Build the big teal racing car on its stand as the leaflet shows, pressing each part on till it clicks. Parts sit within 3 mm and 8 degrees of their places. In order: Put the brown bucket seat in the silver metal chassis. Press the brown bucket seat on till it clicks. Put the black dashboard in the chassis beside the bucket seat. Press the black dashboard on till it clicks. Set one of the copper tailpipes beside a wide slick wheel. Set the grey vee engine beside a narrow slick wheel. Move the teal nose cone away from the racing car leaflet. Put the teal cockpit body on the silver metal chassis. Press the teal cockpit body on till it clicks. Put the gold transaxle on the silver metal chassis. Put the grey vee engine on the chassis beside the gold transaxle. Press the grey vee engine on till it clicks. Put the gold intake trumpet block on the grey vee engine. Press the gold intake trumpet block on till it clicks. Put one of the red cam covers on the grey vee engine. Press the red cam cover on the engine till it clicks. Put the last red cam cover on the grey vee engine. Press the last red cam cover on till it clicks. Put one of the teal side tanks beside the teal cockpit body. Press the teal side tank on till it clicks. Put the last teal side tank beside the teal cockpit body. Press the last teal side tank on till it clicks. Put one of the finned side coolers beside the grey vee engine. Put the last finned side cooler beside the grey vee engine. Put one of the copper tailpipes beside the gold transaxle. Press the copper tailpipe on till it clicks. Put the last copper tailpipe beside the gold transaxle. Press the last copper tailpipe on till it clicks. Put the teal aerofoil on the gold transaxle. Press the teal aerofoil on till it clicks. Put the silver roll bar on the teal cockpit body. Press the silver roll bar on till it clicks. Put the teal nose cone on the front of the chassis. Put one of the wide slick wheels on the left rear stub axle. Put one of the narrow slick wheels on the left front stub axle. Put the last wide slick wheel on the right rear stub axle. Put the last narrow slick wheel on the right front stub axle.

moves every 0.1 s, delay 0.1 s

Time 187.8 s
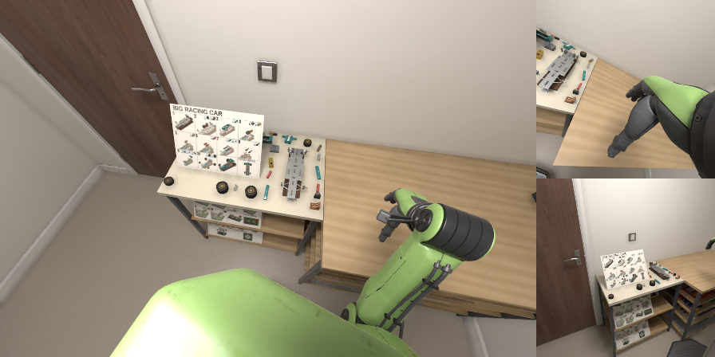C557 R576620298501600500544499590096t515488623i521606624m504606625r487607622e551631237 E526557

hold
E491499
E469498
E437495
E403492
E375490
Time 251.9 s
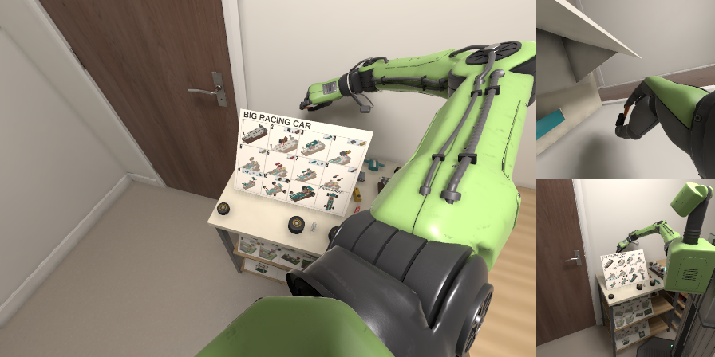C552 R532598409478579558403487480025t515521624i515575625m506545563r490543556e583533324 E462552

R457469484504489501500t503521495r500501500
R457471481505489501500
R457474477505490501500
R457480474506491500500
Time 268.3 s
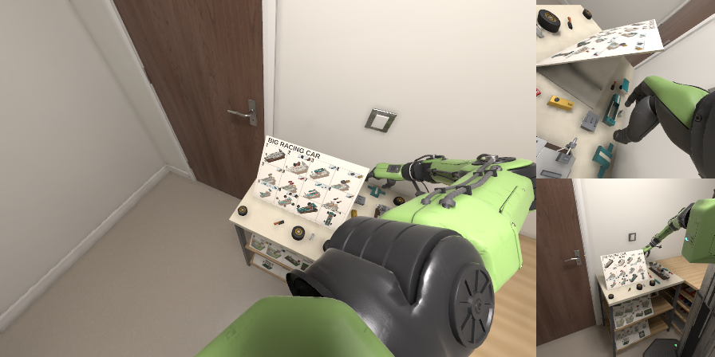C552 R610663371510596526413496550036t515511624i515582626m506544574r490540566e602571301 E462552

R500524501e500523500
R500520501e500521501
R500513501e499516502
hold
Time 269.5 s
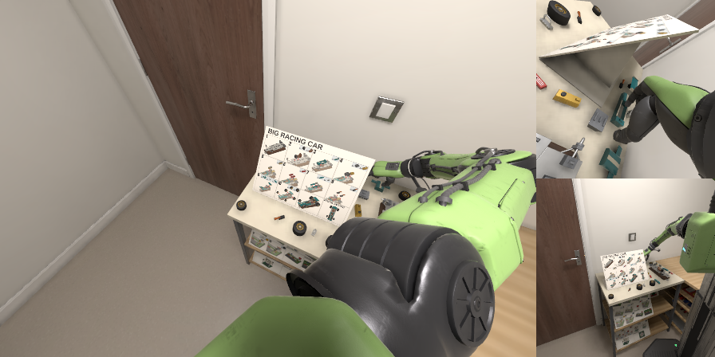C552 R608661372511596524410499544036t515511624i515582626m506544574r490540566e601568303 E462552

hold
hold
R499500499
hold
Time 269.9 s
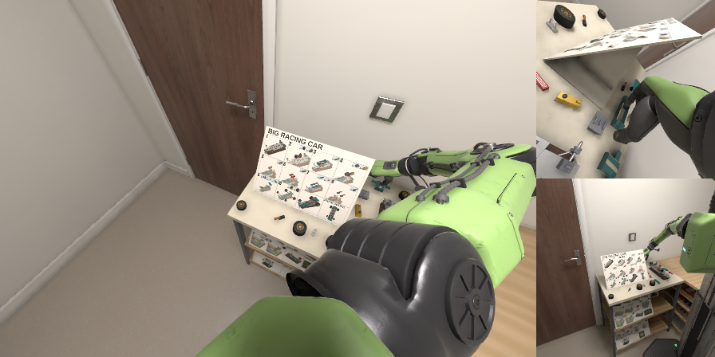C552 R606661372511597523409500542036t515511624i515582626m506544574r490540566e601567304 E462552

R499501500
R500505500e500506500
R500513500e500514500
R500520500e500521500
R500522501e500523500
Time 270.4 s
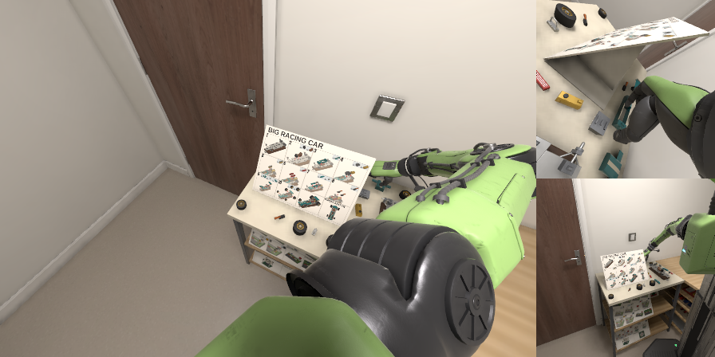C552 R606661371511597523409500542036t515511624i515582626m506544574r490540566e601568304 E462552

R500519501e500521500
R500512500e500513500
hold
hold
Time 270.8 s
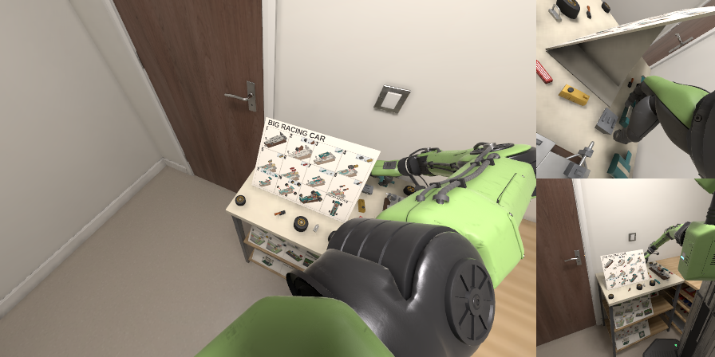C552 R606661372511597523409500542036t515511624i515582626m506544574r490540566e601567304 E462552

hold
hold
hold
R500502500
R500509500e500510500
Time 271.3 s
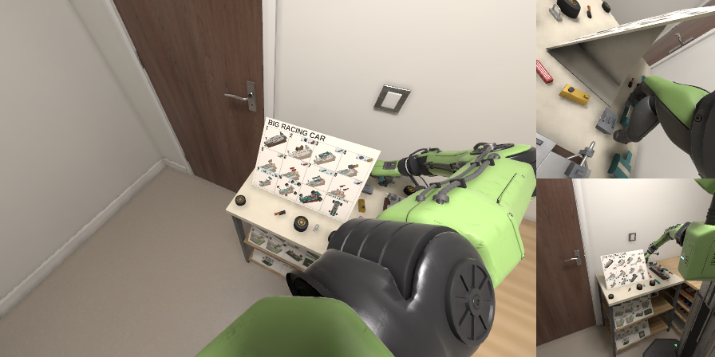C552 R606661372511597523409500542036t515511624i515582626m506544574r490540566e601567304 E462552

R500517500e500518500
R500524500e500523499
R500526501e501525499
R500524501e500524499
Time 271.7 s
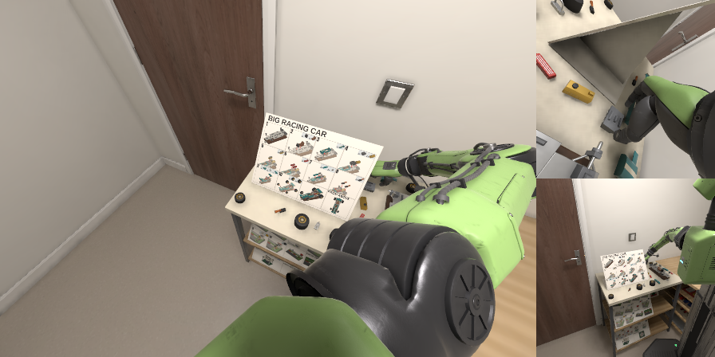C552 R606661371511597523409500542036t515511624i515582626m506544574r490540566e601568304 E462552

R500518501e500520501
hold
hold
R499499499
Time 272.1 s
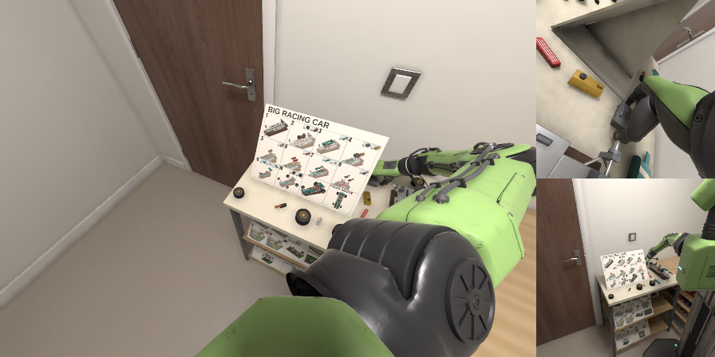C552 R606660372511597523409500542036t515511624i515582626m506544574r490540566e601567304 E462552

hold
hold
Rt500504500i500497500
Rt500506500i500495500
hold
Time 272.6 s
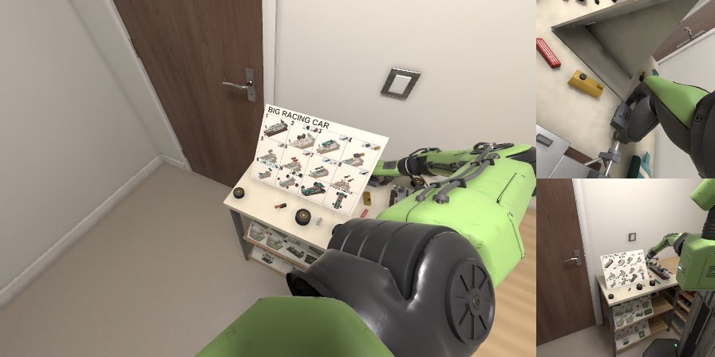C552 R606661372511597523409500542034t515513624i515580626m506544574r490540566e601567304 E462552

Rt500504500i500495500
Rt500504500i500495500
Ri500494500
Ri500496499
Rt501510498i501489498m500500498r500500498
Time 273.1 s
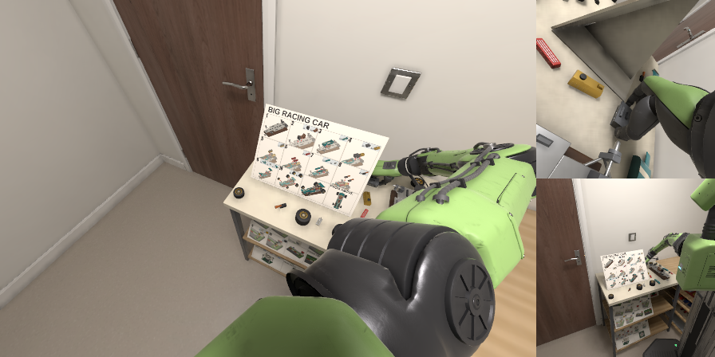C552 R606661372511597523409500542027t515517625i515575626m506544574r490540566e601567304 E462552

Rt502518496i502482496m500500497r500500497
Rt502520496i502481496m500500497r500500497
Rt501521496i502479495m500500497r500500497
Rm500500497r500500497
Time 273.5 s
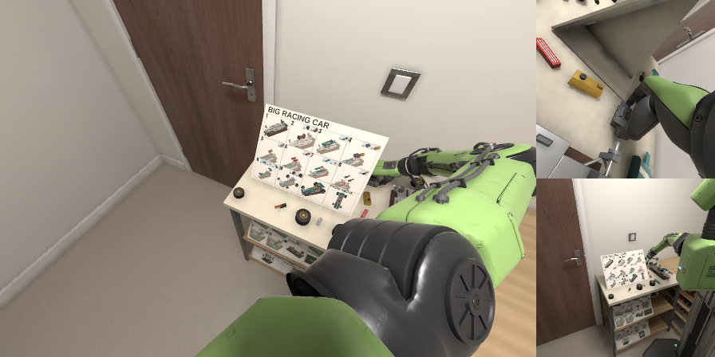C552 R606661372511597523409500542025t515519624i515574625m506544571r490540563e601567304 E462552

Rm500500497r500500497
Rm500500497r500500497
hold
Rm500500497r500501497
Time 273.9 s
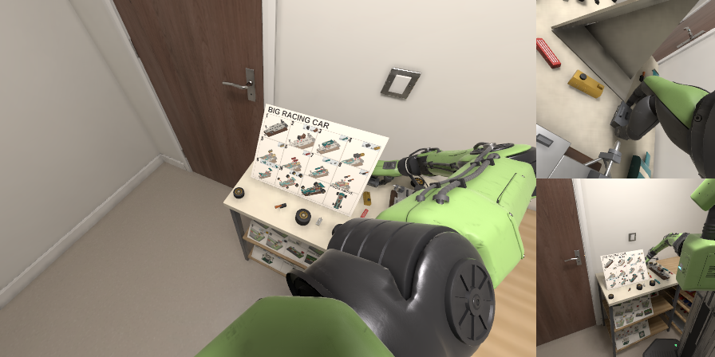C552 R606661372511597523409500542025t515519624i515574625m506544567r490540559e601567304 E462552

R500496500e500497499
R500489500m500500497e500490499
R500480499m500501498r500501499e500482500
R499473499e500477501
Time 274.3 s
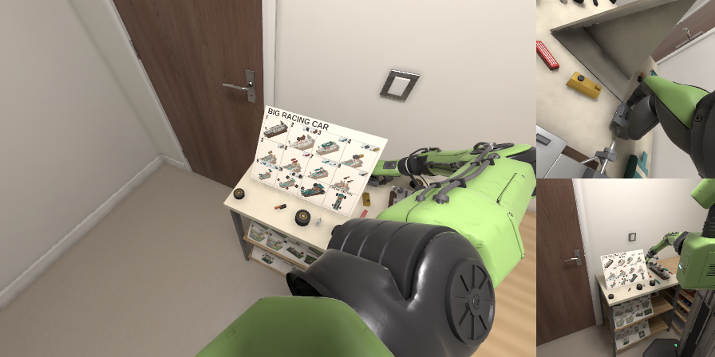C552 R606661372511597523409500542025t515519624i515574625m506544564r490541557e601567304 E462552

R499471499e499475502
R499472499m500501499r500501499e499476501
R500474499e500477500
R499475498e500477500
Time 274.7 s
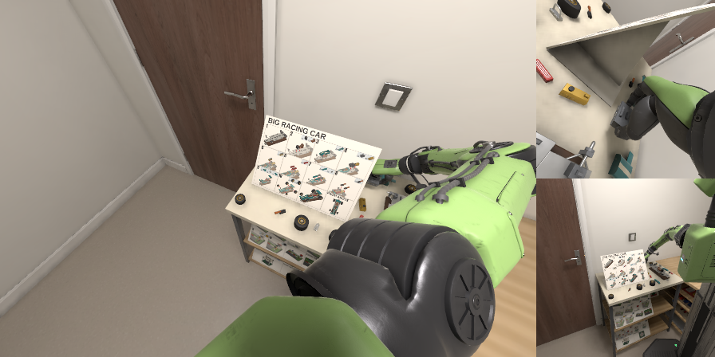C552 R606659372510597523409500541026t515519624i515574625m506545563r490543556e601566305 E462552

R499477498e500478499
R499482498e501480497
R499490499
hold
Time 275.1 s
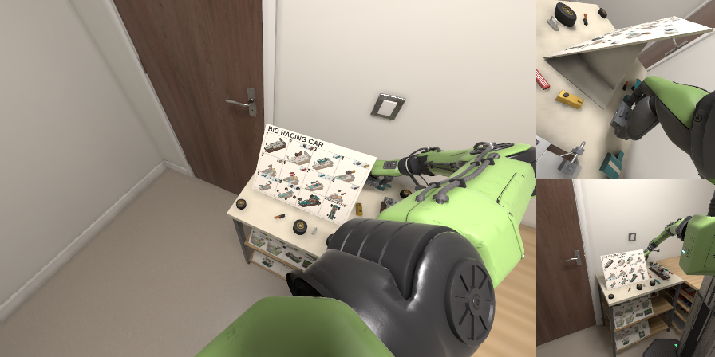C552 R606661372511597523409500542026t515519624i515574625m506545563r490543556e601567304 E462552

hold
hold
hold
R494493507502497500500
